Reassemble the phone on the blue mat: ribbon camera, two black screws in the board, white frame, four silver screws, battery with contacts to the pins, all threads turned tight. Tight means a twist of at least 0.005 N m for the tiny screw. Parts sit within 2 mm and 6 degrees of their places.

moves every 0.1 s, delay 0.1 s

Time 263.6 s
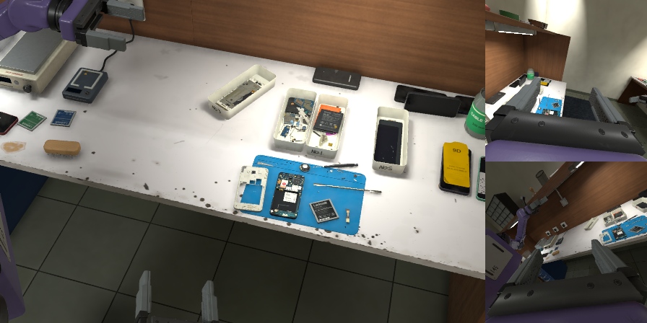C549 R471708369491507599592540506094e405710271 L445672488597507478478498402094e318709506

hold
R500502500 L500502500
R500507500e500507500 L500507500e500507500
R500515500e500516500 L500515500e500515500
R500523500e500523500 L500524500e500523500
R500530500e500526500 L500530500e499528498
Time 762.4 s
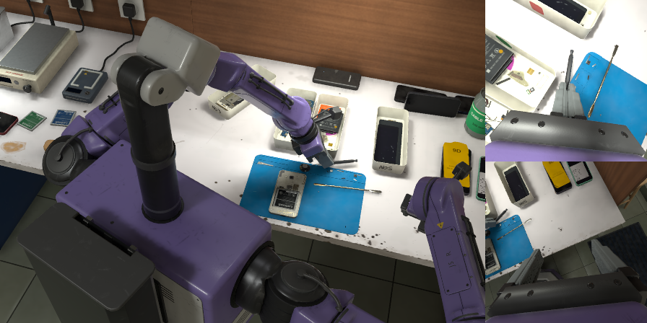C549 R596750429525587543586500450094e577709322 L553788502550587506511500401004e471682474

L500501500
L500501500500500500510
L500501500500500500509
hold
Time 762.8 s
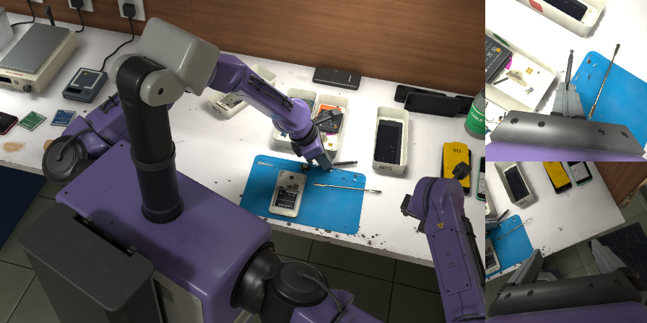C549 R596750429525587543586500450094e577709322 L553789502550587506511500401014e471683474

hold
hold
hold
hold
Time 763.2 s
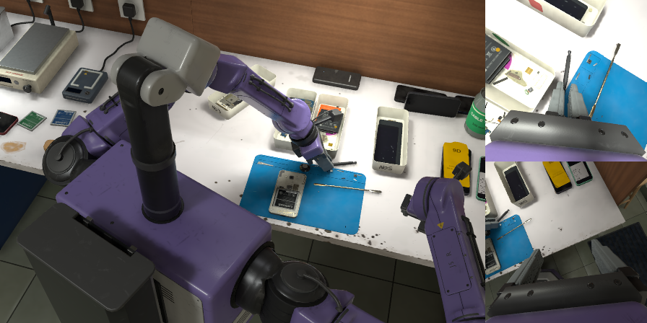C549 R596750429525587543586500450094e577709322 L553789502550587506511500401013e471683474

L499492500
L497484500
L495474499
L492469498500499500510
L487467495
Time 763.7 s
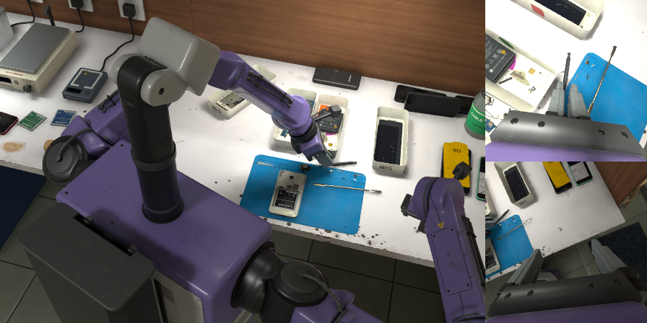C549 R596750429525587543586500450094e577709322 L553785502550586506512500401013e470679473

L481468491500497500524
L472471485500495500500
L464475479500492500524
L458478475499491501500
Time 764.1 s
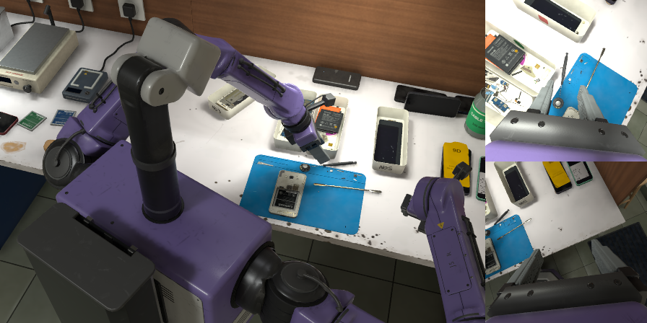C549 R596750429525587543586500450094e577709322 L547773499550586508515501401047e464668469

L457480474499491501515
L462482477499492501500
L467485481500493500507
L475489486500495500500
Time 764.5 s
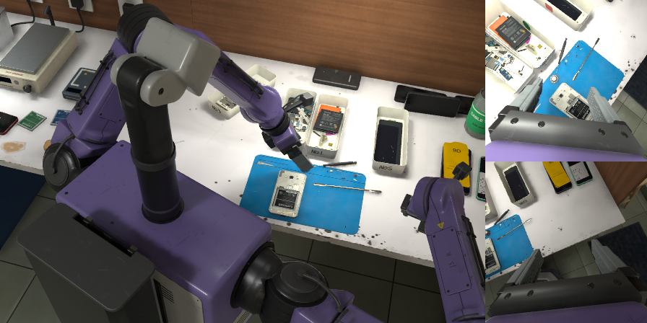C549 R596750429525587543586500450094e578709322 L532766490549587513525500403087e455655460

L482493489500497500500
L490496494500498501500
hold
hold
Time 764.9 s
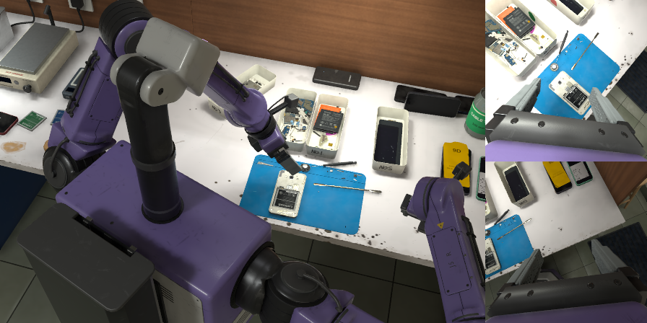C549 R596750429525587543586500450094e577709322 L525762486548586515530500405094e450650455

hold
hold
hold
hold
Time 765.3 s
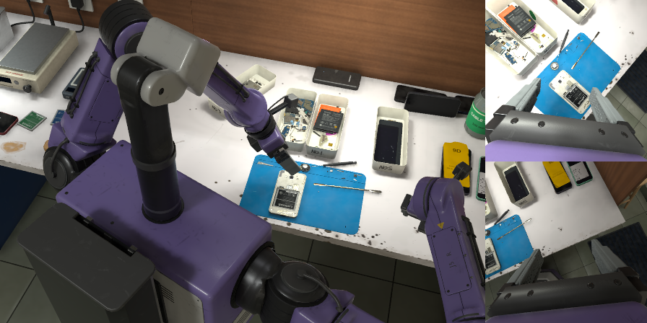C549 R596750429525587543586500450094e577709322 L525762486547587516530501405094e450650454

hold
hold
hold
hold
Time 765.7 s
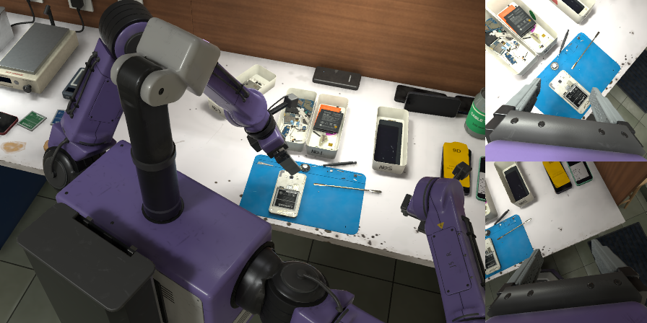C549 R596750429525587543586500450094e577709322 L525762486547587516530501405094e450650454

hold
hold
hold
hold
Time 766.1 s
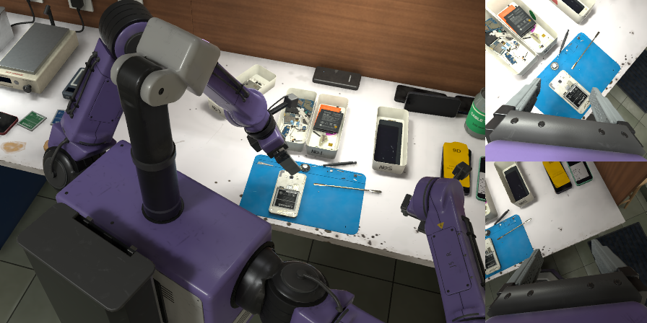C549 R596750429525587543586500450094e577709322 L525762486547587516530501405094e450650454

done
